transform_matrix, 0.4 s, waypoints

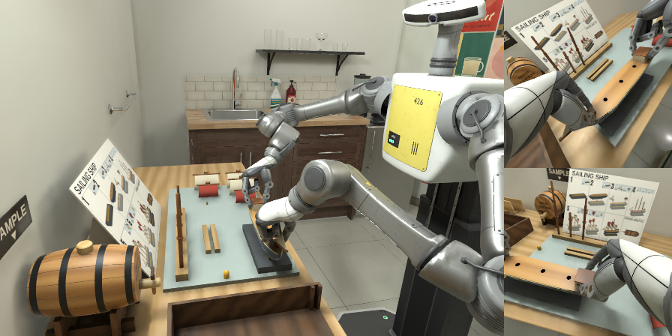R 558 -42 104, 0 45 -89, 100 -2 -2, 13, tips 15 31 134, 20 72 135, 7 49 68, -11 47 60. L 549 176 104, -12 -21 -97, -93 37 3, 2, tips 16 -37 134, 18 -62 136, 7 -49 67, -11 -47 60. Base. Camera 721 843 536, -15 -93 -34, -99 15 2
right matrix: 0.029 1.000 -0.004 0.558 0.893 -0.024 0.450 -0.042 0.450 -0.016 -0.893 0.104; gripper: 0.013; thumb: 0.015 0.031 0.134; index: 0.020 0.072 0.135; middle: 0.007 0.049 0.068; ring: -0.011 0.047 0.060
left matrix: -0.356 -0.927 -0.118 0.549 -0.904 0.374 -0.206 0.176 0.235 0.034 -0.971 0.104; gripper: 0.002; thumb: 0.016 -0.037 0.134; index: 0.018 -0.062 0.136; middle: 0.007 -0.049 0.067; ring: -0.011 -0.047 0.060
base: 0.000 0.000 0.000

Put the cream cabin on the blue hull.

right matrix: 0.035 0.999 -0.003 0.558 0.893 -0.030 0.450 -0.042 0.449 -0.019 -0.893 0.103; gripper: 0.000; thumb: 0.028 0.064 0.121; index: 0.022 0.040 0.122; middle: 0.007 0.048 0.068
left matrix: -0.357 -0.926 -0.119 0.549 -0.904 0.375 -0.205 0.176 0.235 0.035 -0.971 0.108; gripper: 0.004; thumb: 0.016 -0.036 0.134; index: 0.018 -0.064 0.136; middle: 0.007 -0.048 0.068; ring: -0.011 -0.046 0.060
